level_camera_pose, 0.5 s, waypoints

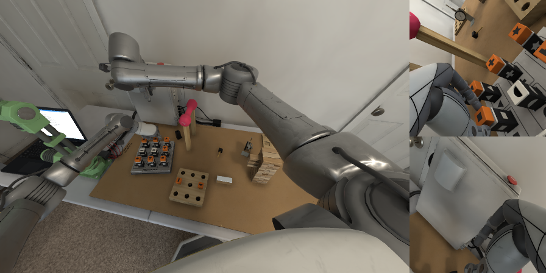R -249 338 551, 0 100 0, -2 0 100, 17, tips 15 27 134, 17 74 135, 7 47 80, -11 44 71. L -287 605 523, -3 93 37, -100 0 -8, 14, tips 15 -29 134, 17 -71 135, 7 -49 68, -11 -47 60. Base. Head -18 48. Camera 701, 0 75 67, 100 0 0
R438584388500600500498500600017t500500500i500500500m500500500r500500500 L428651381497593537400500492014t500500500i500500500m500500500r500500500 B500500500 E500500

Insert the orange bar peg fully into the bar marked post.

R438584388500600500498500600016i500499500m500499499r500500499 L434642372499595531400500497018t500501500i499496500m500500508r500504508
